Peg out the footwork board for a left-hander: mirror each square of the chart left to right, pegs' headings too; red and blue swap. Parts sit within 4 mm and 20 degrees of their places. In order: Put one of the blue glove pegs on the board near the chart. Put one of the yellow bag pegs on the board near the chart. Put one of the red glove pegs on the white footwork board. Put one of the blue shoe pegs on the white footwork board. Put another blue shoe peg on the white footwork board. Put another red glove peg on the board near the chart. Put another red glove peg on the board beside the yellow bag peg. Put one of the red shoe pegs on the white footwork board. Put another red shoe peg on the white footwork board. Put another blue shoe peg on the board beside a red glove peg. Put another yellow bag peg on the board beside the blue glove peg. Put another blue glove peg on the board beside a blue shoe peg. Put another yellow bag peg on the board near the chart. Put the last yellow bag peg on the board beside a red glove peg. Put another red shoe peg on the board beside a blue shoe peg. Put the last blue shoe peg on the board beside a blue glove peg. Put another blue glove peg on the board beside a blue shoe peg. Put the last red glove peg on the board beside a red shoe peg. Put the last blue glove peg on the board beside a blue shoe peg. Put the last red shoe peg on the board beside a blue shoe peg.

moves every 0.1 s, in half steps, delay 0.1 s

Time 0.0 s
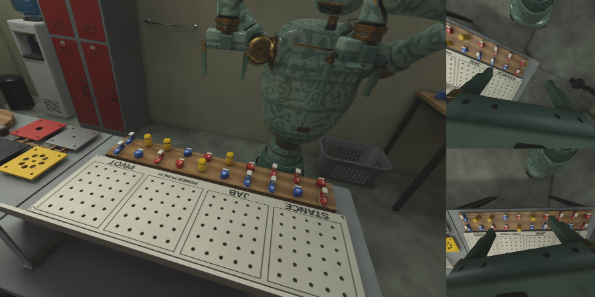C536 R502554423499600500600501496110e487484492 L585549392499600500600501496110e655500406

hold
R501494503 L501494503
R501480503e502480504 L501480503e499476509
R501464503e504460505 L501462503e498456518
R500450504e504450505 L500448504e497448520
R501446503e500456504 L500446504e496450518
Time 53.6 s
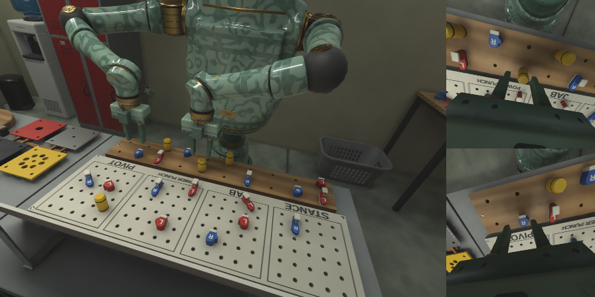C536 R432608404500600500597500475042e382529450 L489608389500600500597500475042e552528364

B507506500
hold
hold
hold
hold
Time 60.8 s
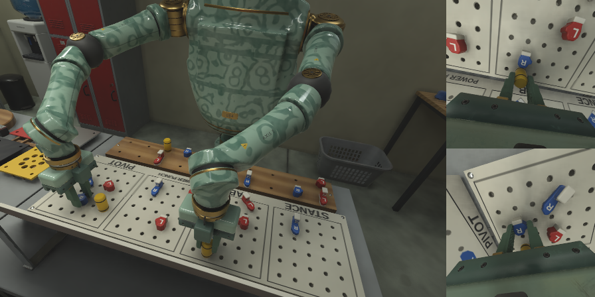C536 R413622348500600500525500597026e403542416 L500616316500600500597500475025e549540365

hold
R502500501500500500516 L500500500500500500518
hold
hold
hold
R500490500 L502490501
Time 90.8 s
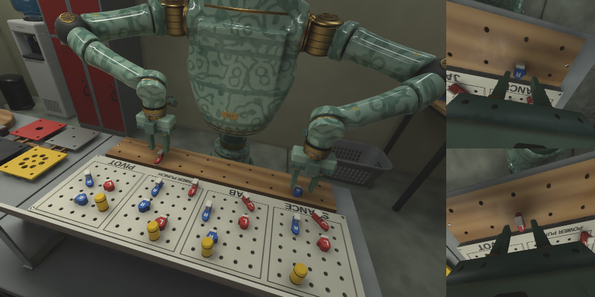C536 R453613399500600500597500475042e392532427 L567616367500600499597500475043e632532382

hold
hold
hold
R500510500 L500510500502500501500e496498495
R500520500 L500520500
R500524500 L500522500
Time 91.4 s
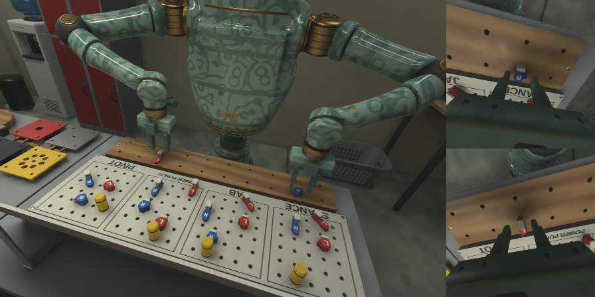C536 R453615400500600500597500475042e392534428 L567618367500600500597500475043e631532381

R502522501 L500520500
R500514500 L500514500
hold
hold
hold
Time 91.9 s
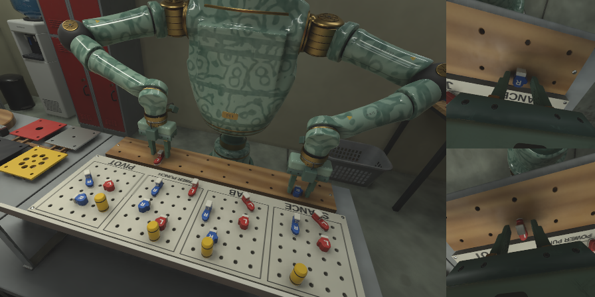C536 R453619400500600500597500475042e393536428 L567622367500600500597500475043e630534381

R502498501500500500460 L500498500500500500460
R502498501500500500460 L500498500500500500460
R500500500500500500478 L500500500500500500472
hold
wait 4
R499490502 L501490503
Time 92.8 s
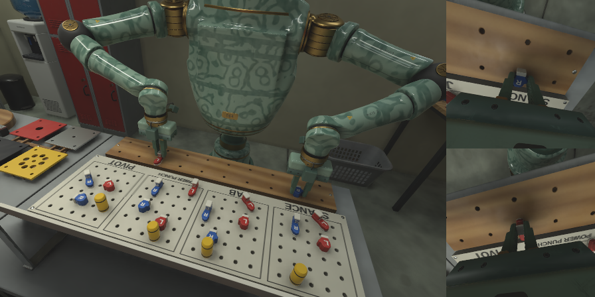C536 R453619400500600500597500475014e393536428 L567622367500600500597500475027e630534381

R499474502 L501474503
R496468500500490500500 L499466497
R490474496500476500500 L498468492
R481482493500466500500 L494472480
R468484487500462500500 L489474468
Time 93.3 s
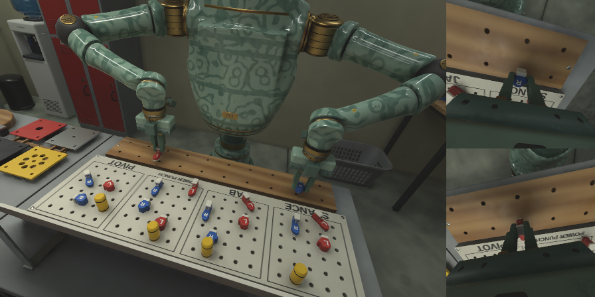C536 R451613400500600500599500487014e391531430 L567615366499600500597501475027e631531381

R460488485500462500500 L486476458
R458492484500464500500 L485480456
R458492484499464502500 L487482452498500499500
R458494484499462502500 L485486451
R457496485500462500500 L485490451
